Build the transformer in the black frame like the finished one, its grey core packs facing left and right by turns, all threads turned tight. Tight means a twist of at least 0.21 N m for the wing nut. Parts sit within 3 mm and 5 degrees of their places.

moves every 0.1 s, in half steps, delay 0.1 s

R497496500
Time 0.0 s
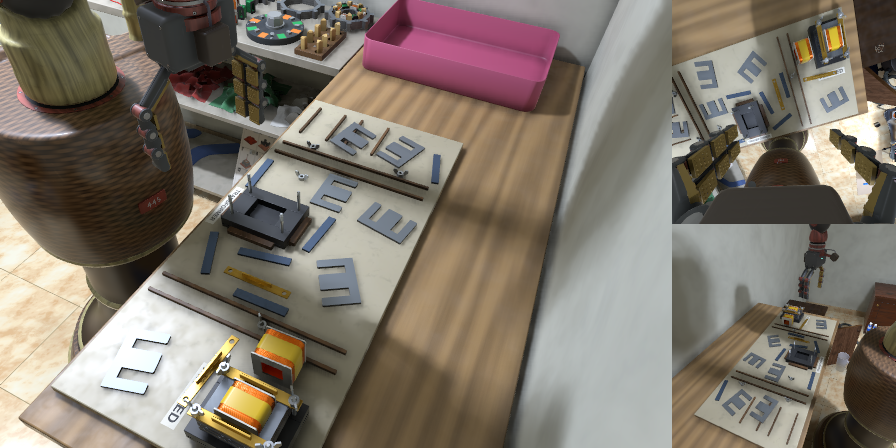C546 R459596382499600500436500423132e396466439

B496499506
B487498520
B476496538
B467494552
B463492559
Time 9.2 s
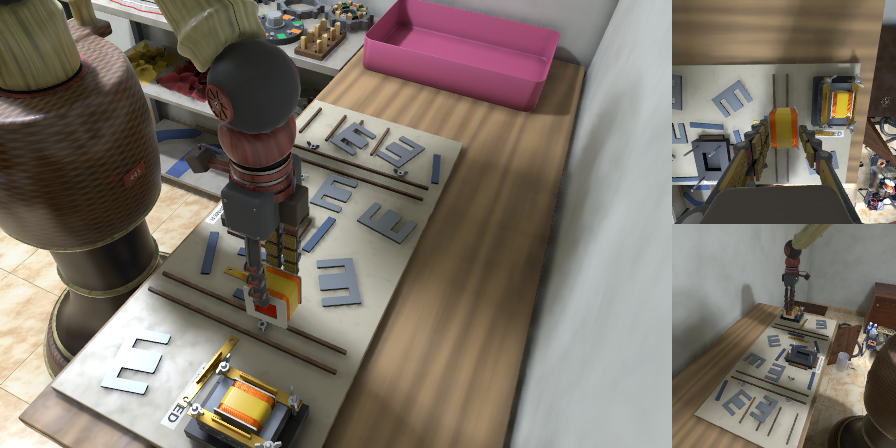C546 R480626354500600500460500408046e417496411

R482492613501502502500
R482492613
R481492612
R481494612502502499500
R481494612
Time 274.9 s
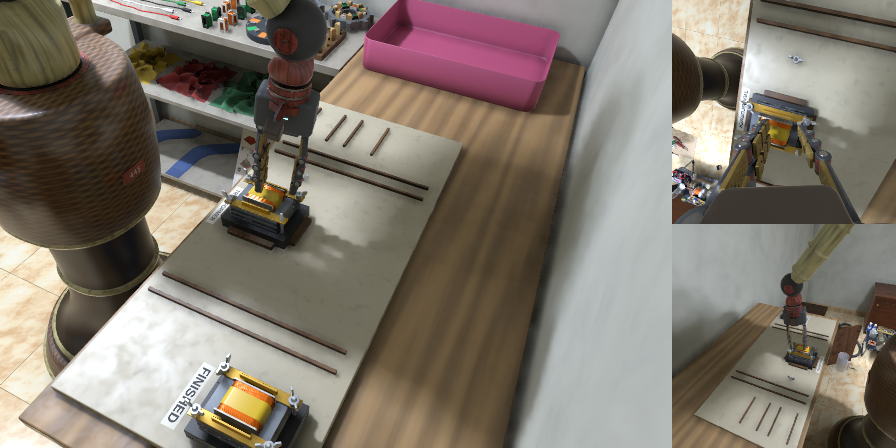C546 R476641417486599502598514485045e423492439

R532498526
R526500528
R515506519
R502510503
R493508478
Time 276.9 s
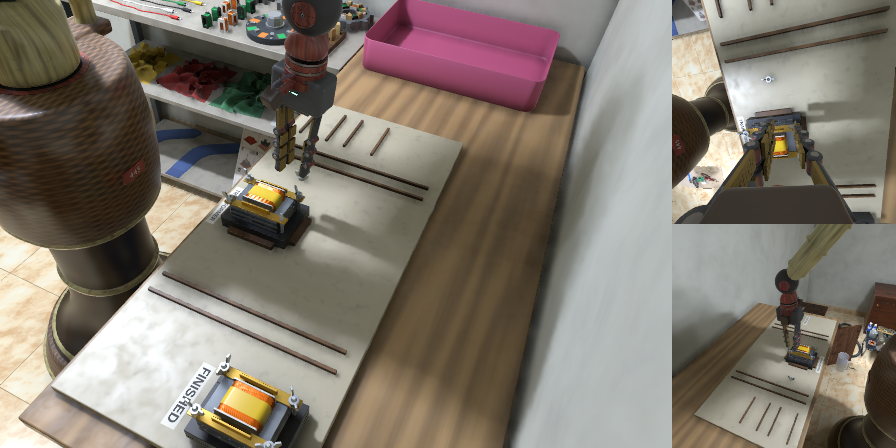C546 R483636424490599501581509442025e422490444

R501498540494586494500
R501496540494586494500
R500496543497586495500
R500496543497586495500
R501496540497584495500
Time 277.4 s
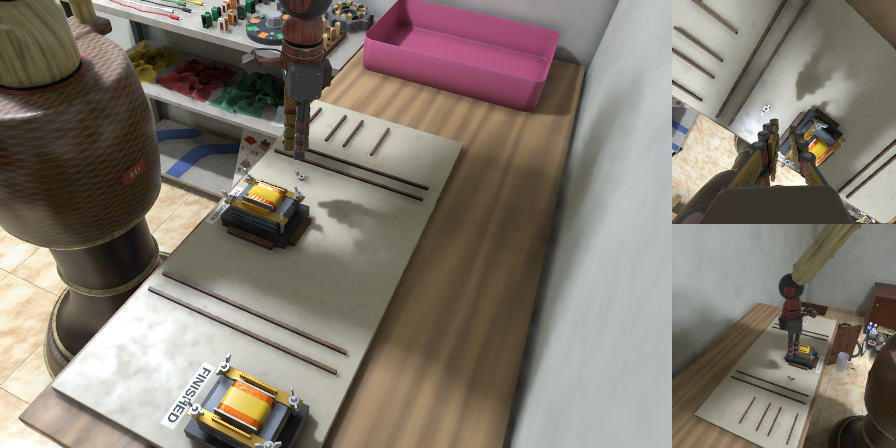C546 R484636436495600501515501401016e420488450

R498498540498582494500
R500500536498574494500
R500504529499562496500
R499524520501542497500
R498546511502524499500
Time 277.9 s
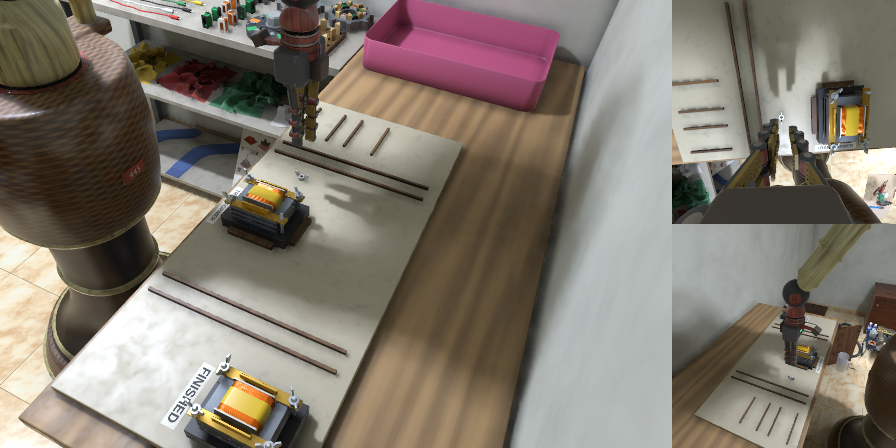C546 R485637445500600499451499413016e419487455

R498558504502510499500
R498556501
R497542499
R496526501
R497508499
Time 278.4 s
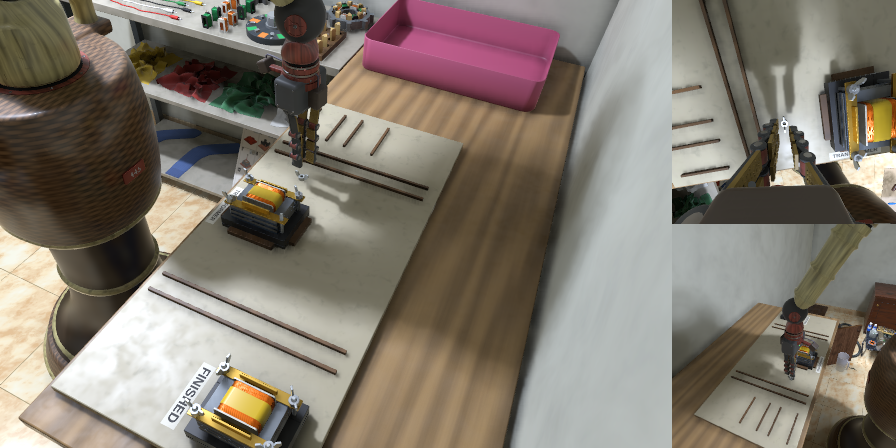C546 R485652446500600500445500417016e427495454

R497500499
hold
hold
hold
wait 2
R496504498500496500500
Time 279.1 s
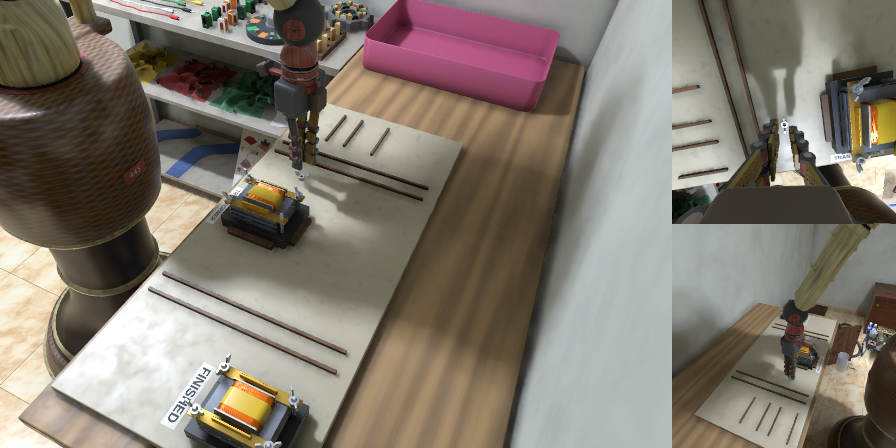C546 R485653446500600500445500417016e427496454

R496512498500492500500
R496520498500490500500
R499522498500492500500
R499520498
R497512499
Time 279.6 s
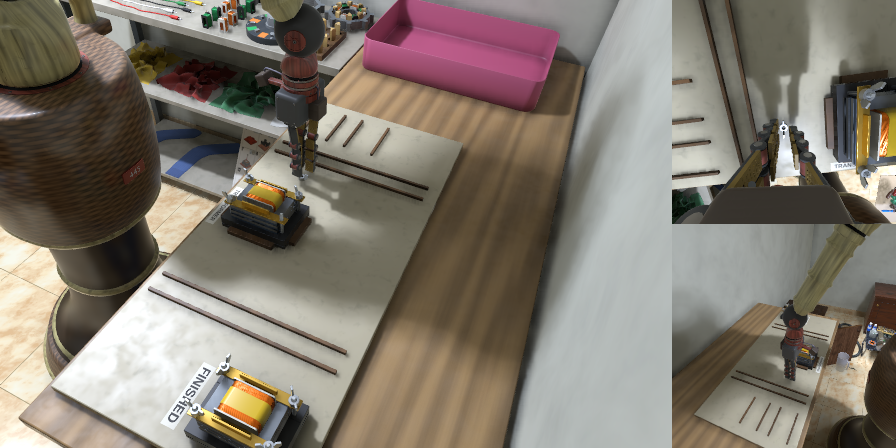C546 R485658446500600500450500413016e430498454

R497504499
hold
R497496499
R497496499500500500484
hold
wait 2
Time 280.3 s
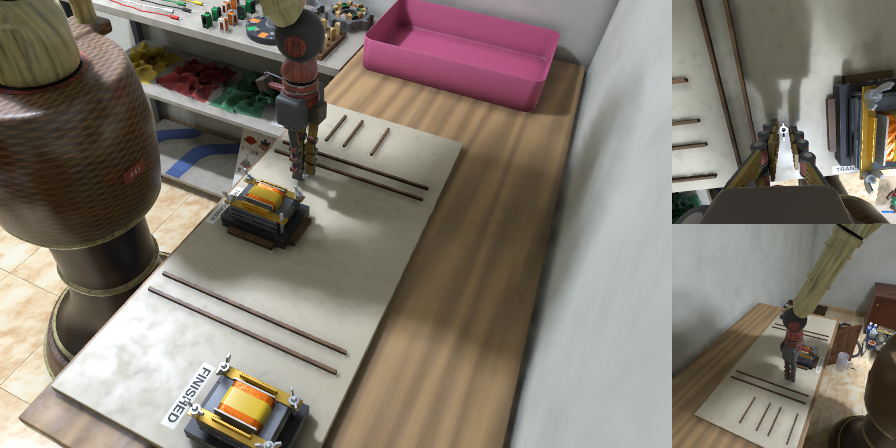C546 R485659446500600500450500413016e431500454

hold
hold
hold
hold
hold
